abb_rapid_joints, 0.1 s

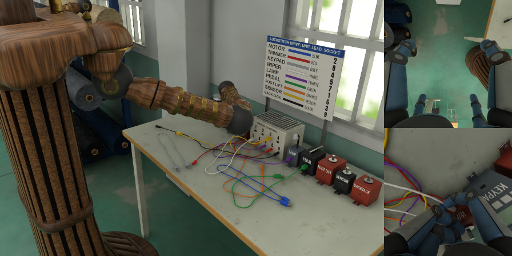R joints 37 67 -93 91 50 -78 63, 796 -141 839, 33 -3 -94, 94 -8 33, 0, tips 0 33 125, 9 -9 163, -1 -29 69, -9 -10 162. L joints 107 95 -77 115 101 -100 142, 399 650 1162, 0 0 -100, 67 -74 0, 195, tips 0 110 179, 110 0 179, 0 -110 179, -110 0 179. Torso joints 341. Base. Camera -351 -1149 1640, 57 69 -45, 77 -64 -2
T_ROB_R: MoveAbsJ [36.6,67.1,-93.3,90.7,49.7,-77.6,62.6], vmax, fine, tool0;
T_ROB_R: g_MoveTo 0.0;
T_ROB_R: Set_thumb [0.0,32.9,124.6];
T_ROB_R: Set_index [9.3,-9.5,162.6];
T_ROB_R: Set_middle [-0.7,-28.8,68.6];
T_ROB_R: Set_ring [-9.3,-9.7,162.4];
T_ROB_L: MoveAbsJ [106.9,95.1,-76.5,115.2,100.6,-99.7,142.1], vmax, fine, tool0;
T_ROB_L: g_MoveTo 195.4;
T_ROB_L: Set_thumb [0.0,109.7,178.8];
T_ROB_L: Set_index [109.8,0.0,178.8];
T_ROB_L: Set_middle [0.0,-109.7,178.9];
T_ROB_L: Set_ring [-109.8,0.0,178.8];
Set_torso [340.6];
Set_base [0.0,0.0,0.0];

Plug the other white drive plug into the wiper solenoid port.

T_ROB_R: MoveAbsJ [36.5,67.1,-93.1,90.2,49.4,-77.2,62.4], vmax, fine, tool0;
T_ROB_R: Set_thumb [0.0,33.5,123.0];
T_ROB_R: Set_index [-3.7,-1.0,152.8];
T_ROB_R: Set_middle [0.6,-25.8,59.1];
T_ROB_R: Set_ring [4.0,-0.9,152.2];
T_ROB_L: MoveAbsJ [106.8,95.1,-76.6,115.2,100.6,-99.7,142.1], vmax, fine, tool0;
Set_base [0.2,0.0,0.0];
